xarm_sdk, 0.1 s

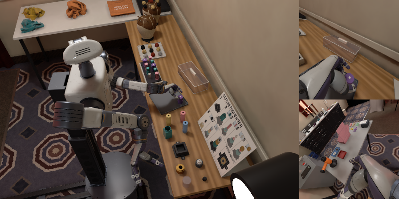R 344 -495 433, 61 -61 -51, -79 -46 -41, 96, tips 15 -12 123, 21 106 124, 4 106 125, -13 107 122, -28 104 102. L 564 277 89, 72 -31 -62, -40 -92 0, 31, tips 15 -15 124, 15 -79 125, 6 -44 74, -10 -40 66, -21 -40 59. Base. Camera 375 -999 1439, -1 68 -74, 100 -3 -5
right.set_servo_cartesian([343.8, -495.3, 433.2, -141.4, -49.4, -91.1])
right.set_gripper_position(850)
right.move_thumb(14.9, -12.0, 123.1)
right.move_index(21.1, 105.6, 124.2)
right.move_middle(3.9, 106.3, 125.3)
right.move_ring(-12.6, 106.7, 121.6)
right.move_little(-28.1, 104.4, 102.2)
left.set_servo_cartesian([564.3, 277.0, 89.3, -179.9, -51.7, -23.6])
left.set_gripper_position(277)
left.move_thumb(14.8, -15.1, 124.1)
left.move_index(15.1, -78.9, 125.3)
left.move_middle(6.5, -43.8, 73.9)
left.move_ring(-10.3, -40.0, 66.1)
left.move_little(-21.4, -39.6, 58.9)
base.move(0.0, 0.0, 0.0)

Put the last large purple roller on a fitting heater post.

right.set_servo_cartesian([343.8, -495.5, 433.1, -141.4, -49.4, -91.1])
left.set_servo_cartesian([564.6, 276.9, 72.1, -179.8, -51.8, -23.7])
left.set_gripper_position(262)
left.move_thumb(14.8, -18.0, 124.1)
left.move_index(15.1, -75.9, 125.4)
left.move_middle(6.5, -43.9, 73.1)
left.move_ring(-10.4, -40.0, 65.7)
left.move_little(-21.7, -39.7, 58.4)
base.move(0.0, 0.1, 0.0)
